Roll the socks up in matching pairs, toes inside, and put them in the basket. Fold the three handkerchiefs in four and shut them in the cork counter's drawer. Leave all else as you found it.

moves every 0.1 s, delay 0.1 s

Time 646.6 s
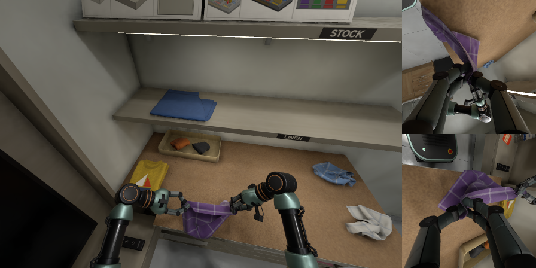C542 R532662318446584501416446501000t500485643i512497644m488496645e565636241 L483662321580559510515463592000t500501644i512497648m488499646e434636236 E500542

R499493488500502503500 L499493492502501500500
R499491483500503504500 L498491487503502501500
R499490482501503504500 L499490486504502501500
R499490482501503505500 L499490487504502500500
R499491483500503505500 L498491488503502500500
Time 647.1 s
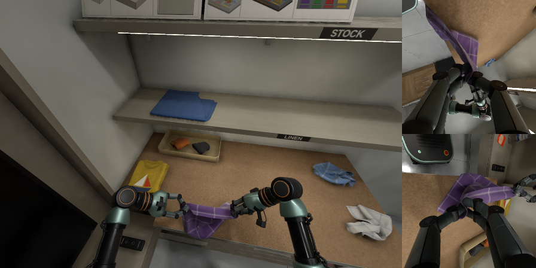C542 R531659312442582503418442504000t500485643i512497644m488496645e569636235 L482659317580559511518459590000t500501644i512497648m488499646e433636232 E500542

R499491483500503505500 L498491488503503500500
R499491483500503505500 L498490488503503500500
R498493483500503504500 L498492487502502500500
R498496483500503503500 L498496485501501501500
R498499483500502502500 L498499485501501500500
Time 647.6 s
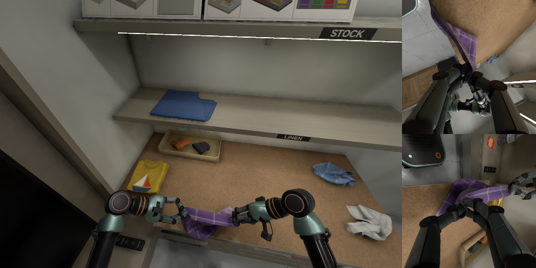C542 R530654304436577507424436508000t500485643i512497644m488496645e578633224 L481654311580558511521455587000t500501644i512497648m488499646e430635227 E500542

R498500483500502502500 L498500485
R497499483501502502500 L497499485500501500500
R498499483501502502500 L498499485500501500500
R498499483500502502500 L498499485500501500500
R498500484500501502500 L498500485500501500500
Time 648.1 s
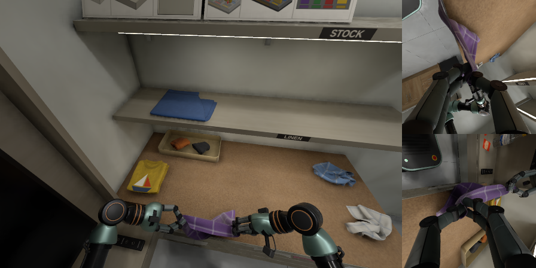C542 R529654296434574510427433511000t500485643i512497644m488496645e583629214 L480654304580559510523455586000t500501644i512497648m488499646e427634220 E500542

R498500484500501502500 L498499485500502500500
R497500483500502502500 L498499486
R498499487 L498500489
hold
hold
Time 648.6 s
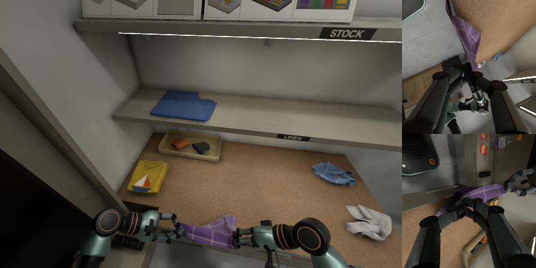C542 R528654288432572512429431513000t500485643i512497644m488496645e587624205 L479654297581559508524455586000t500501644i512497648m488499646e423631214 E500542

L500499500
R500500500
hold
hold
hold
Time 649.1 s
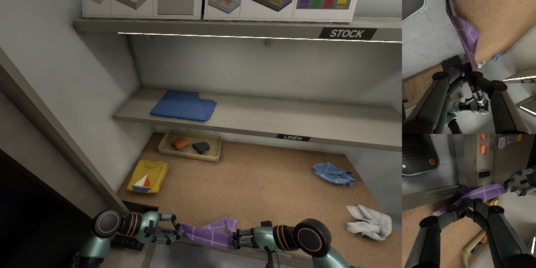C542 R528654288432572512429431513000t500485643i512497644m488496645e587624204 L479654296581559508524455586000t500501644i512497648m488499646e423631213 E500542

hold
hold
hold
R500499500 L500499500
R500495500e501494499 L500495500e500495500
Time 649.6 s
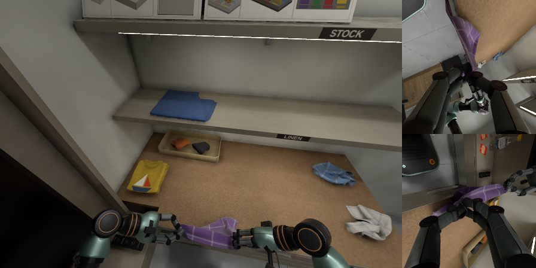C542 R528654288432572512429431513000t500485643i512497644m488496645e587624205 L479654296581559508524455586000t500501644i512497648m488499646e423631214 E500542

R500487499e501486499 L500487500e500487500
R500479499501500500500e501479499 L500479499e500480500
R500473499e503477500 L500473499e499478500
R500473499e503478501 L499473499e498478501
R500475499e502478501 L500475500e499478501
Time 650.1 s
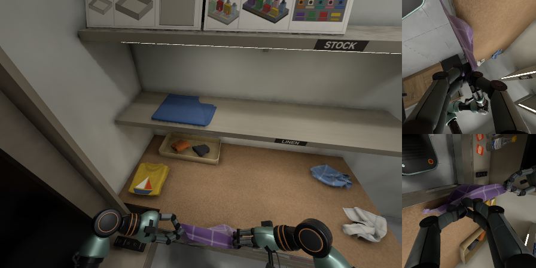C542 R528653288432572512429431512000t500485643i512497644m488496645e589623205 L479653297581559508524455586000t500501644i512497648m488499646e423631214 E500542

R500478500e500479500 L500478500e500479500
R500479500e499479500 L500479499e500479499
R500479500e499479500 L500479499e500479499
R500480499e498479499 L500480499e501478499
R500485499e495480498 L500485500e502479499
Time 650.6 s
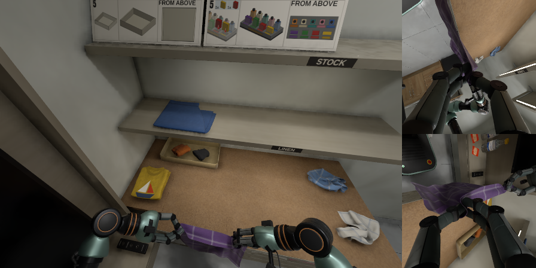C542 R528653288432572512429431512000t500485643i512497644m488496645e589624205 L479653296581559508524455586000t500501644i512497648m488499646e423632214 E500542

hold
hold
L499500499
hold
hold
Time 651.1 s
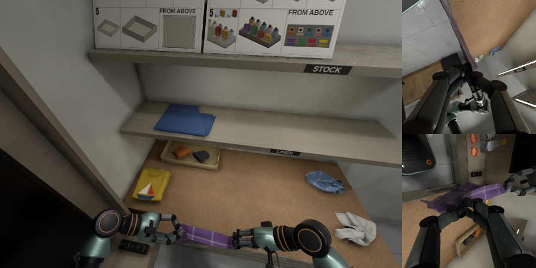C542 R528654288432572512429430512000t500485643i512497644m488496645e587623204 L479654297581559508524455586000t500501644i512497648m488499646e423631214 E500542

hold
hold
hold
hold
hold
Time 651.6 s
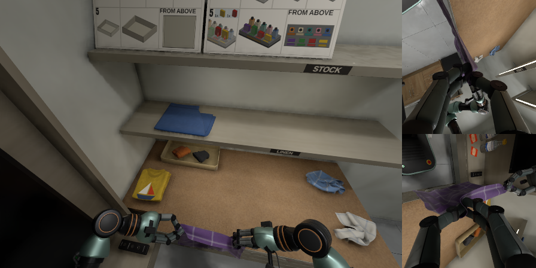C542 R528654288432572512429430512000t500485643i512497644m488496645e588623204 L479654297581559508524455586000t500501644i512497648m488499646e423631214 E500542

hold
hold
hold
hold
hold
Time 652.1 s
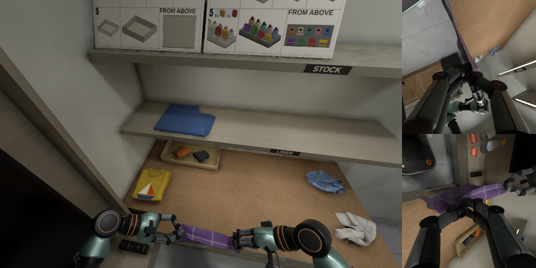C542 R528654288432572512429430512000t500485643i512497644m488496645e588623204 L479654297581559508524455586000t500501644i512497648m488499646e423631214 E500542

hold
hold
hold
hold
hold
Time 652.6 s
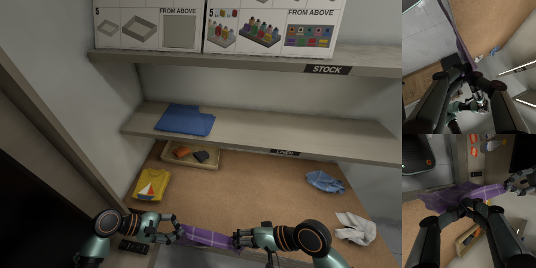C542 R528654288432572512429430512000t500485643i512497644m488496645e588623204 L479654297581559508524455586000t500501644i512497648m488499646e423631214 E500542

hold
hold
hold
L500500499
R499504499e499505500 L500505499e501505500
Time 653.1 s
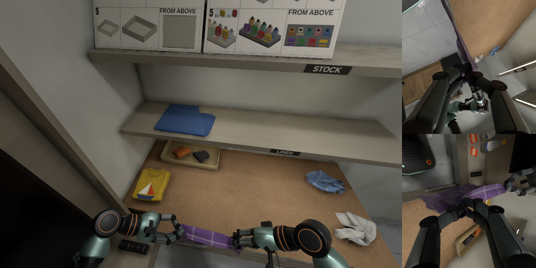C542 R528654288432572512429430512000t500485643i512497644m488496645e588623204 L479654297581559508524455586000t500501644i512497648m488499646e423631214 E500542

R499512499e499513500 L500512500e501513500
R500520499e499520500 L500519500e501520500
R500524500e498522500 L500524500e501522499
R500527500e497523499 L500527499e502522499
R500523500e498522500 L500523499e501521499
